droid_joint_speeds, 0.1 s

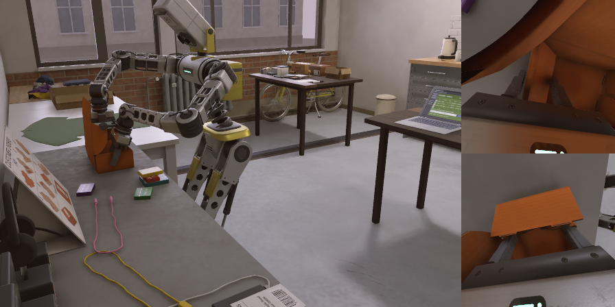R joints 100 23 -117 85 -79 68 -32, 491 -104 83, 2 1 -100, -100 0 -2, 89. L joints 56 35 -69 102 46 -77 63, 501 110 45, 40 -12 -91, -1 -99 13, 50. Torso joints 401. Base. Camera 770 1697 563, -43 -85 -31, -89 46 -2

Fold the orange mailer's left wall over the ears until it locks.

[0.00, 0.00, 0.00, 0.00, 0.00, 0.00, 0.00, 0.18, -0.01, 0.04, -0.08, 0.05, -0.18, -0.07, 0.01, 0.55, 0.000, 0.000, 0.000, 0.00]
